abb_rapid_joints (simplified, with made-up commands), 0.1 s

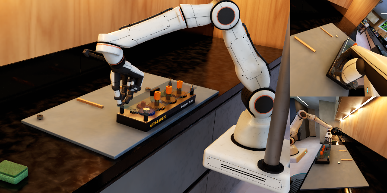R joints -35 23 91 -65 106 96, 557 191 115, 1 0 -100, 5 -100 0, 16, tips 20 48 177, 33 85 177, 9 84 178, -14 61 79, -31 60 72. Torso joints 526. Base. Camera -362 1471 736, 50 -79 -36, -83 -55 5
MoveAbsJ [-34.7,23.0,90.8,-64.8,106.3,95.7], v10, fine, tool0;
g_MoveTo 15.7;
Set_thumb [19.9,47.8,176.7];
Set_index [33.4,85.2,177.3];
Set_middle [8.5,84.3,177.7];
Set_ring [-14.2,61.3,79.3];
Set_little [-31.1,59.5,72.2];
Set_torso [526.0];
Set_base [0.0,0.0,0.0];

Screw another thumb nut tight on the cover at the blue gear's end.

MoveAbsJ [-30.6,32.5,76.7,-65.6,128.0,102.3], v600, fine, tool0;
g_MoveTo 0.9;
Set_thumb [22.6,65.9,170.9];
Set_index [32.0,76.7,174.9];
Set_middle [8.4,76.6,174.8];
Set_ring [-14.4,61.7,78.9];
Set_little [-30.4,59.2,72.7];
